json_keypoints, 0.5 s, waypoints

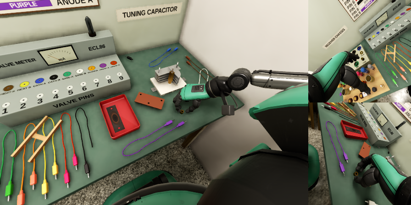R 312 -299 830, 0 1 -100, 71 70 0, 18, tips 15 30 125, 23 63 125, 6 64 125, -10 40 66, -21 39 59. L 320 378 1071, 0 0 -100, -100 0 0, 96, tips 15 12 123, 21 -106 124, 4 -106 125, -13 -107 122, -28 -104 102. Base. Head -28 47. Camera 133 -37 1261, 49 -32 -81, -46 -89 7
{"right": {"points": [312.0, -299.4, 949.9, 298.3, -312.0, 829.8, 325.7, -285.1, 830.0], "thumb": [15.0, 29.9, 124.5], "index": [23.5, 63.0, 125.1], "middle": [6.4, 63.6, 125.1], "ring": [-9.8, 40.2, 66.2], "little": [-21.3, 39.1, 59.5]}, "left": {"points": [319.7, 378.0, 1191.1, 261.7, 377.9, 1071.1, 377.7, 378.0, 1071.1], "thumb": [15.1, 12.0, 123.1], "index": [21.1, -105.7, 124.2], "middle": [4.0, -106.2, 125.3], "ring": [-12.5, -106.9, 121.5], "little": [-28.1, -104.4, 102.2]}, "base": [0.0, 0.0, 0.000], "head": [-0.481, 0.820]}

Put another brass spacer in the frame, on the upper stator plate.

{"right": {"points": [312.3, -299.4, 935.6, 303.0, -307.7, 815.5, 321.5, -289.5, 815.7], "thumb": [15.1, 37.4, 124.6], "index": [23.5, 57.3, 125.2], "middle": [6.4, 56.7, 125.1], "ring": [-9.9, 40.2, 65.7], "little": [-20.6, 39.2, 59.5]}, "left": {"points": [320.0, 378.0, 1191.0, 261.9, 377.9, 1071.1, 377.9, 378.0, 1071.0]}, "base": [-0.1, 0.0, 0.000]}
